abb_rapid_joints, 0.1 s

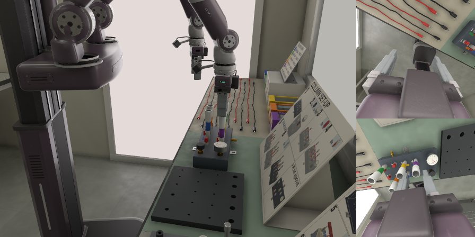R joints -5 31 42 73 0 34 21, 489 -149 953, 1 0 -100, -28 -96 -1, 38. L joints 5 35 16 103 0 25 -5, 445 219 983, 0 0 -100, 0 -100 0, 94. Torso joints 811. Base. Camera 294 -1039 1297, 5 92 -38, 100 -6 -1
T_ROB_R: MoveAbsJ [-5.3,31.5,41.7,72.6,0.3,33.6,21.2], vmax, fine, tool0;
T_ROB_R: g_MoveTo 37.8;
T_ROB_L: MoveAbsJ [4.6,34.6,16.5,103.4,0.0,25.5,-4.6], vmax, fine, tool0;
T_ROB_L: g_MoveTo 94.0;
Set_torso [811.0];
Set_base [0.0,0.0,0.0];

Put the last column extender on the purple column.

T_ROB_R: MoveAbsJ [-5.9,23.7,41.3,78.0,0.3,36.7,21.9], vmax, fine, tool0;
T_ROB_L: MoveAbsJ [4.6,34.6,16.5,103.5,0.0,25.4,-4.6], vmax, fine, tool0;
